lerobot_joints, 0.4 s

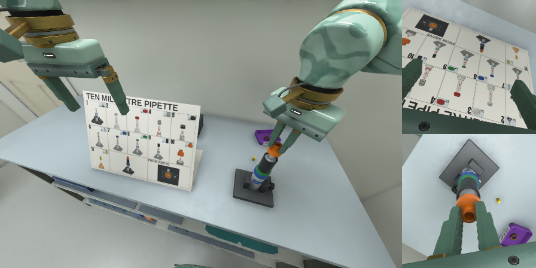R joints 127 42 -95 119 -105 112 -94, 415 -155 240, 0 0 -100, 71 71 0, 17. L joints 157 53 -119 113 164 -116 91, 414 261 320, 0 0 -100, 1 100 0, 110. Torso joints 248. Base. Camera 186 8 485, 71 7 -70, 10 -99 0
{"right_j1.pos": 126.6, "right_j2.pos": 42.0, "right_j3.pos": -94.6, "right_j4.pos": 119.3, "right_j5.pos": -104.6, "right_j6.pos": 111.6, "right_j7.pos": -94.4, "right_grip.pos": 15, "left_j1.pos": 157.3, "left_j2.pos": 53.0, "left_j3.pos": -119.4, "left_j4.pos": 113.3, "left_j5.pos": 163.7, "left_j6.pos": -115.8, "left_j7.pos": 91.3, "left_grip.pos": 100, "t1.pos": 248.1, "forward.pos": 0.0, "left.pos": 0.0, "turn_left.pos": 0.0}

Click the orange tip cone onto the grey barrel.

{"right_j1.pos": 125.6, "right_j2.pos": 42.1, "right_j3.pos": -94.8, "right_j4.pos": 119.8, "right_j5.pos": -105.2, "right_j6.pos": 110.7, "right_j7.pos": -93.7, "right_grip.pos": 0, "left_j1.pos": 157.3, "left_j2.pos": 53.0, "left_j3.pos": -119.3, "left_j4.pos": 113.2, "left_j5.pos": 163.7, "left_j6.pos": -115.8, "left_j7.pos": 91.3, "left_grip.pos": 100, "t1.pos": 248.1, "forward.pos": 0.0, "left.pos": 0.0, "turn_left.pos": 0.0}
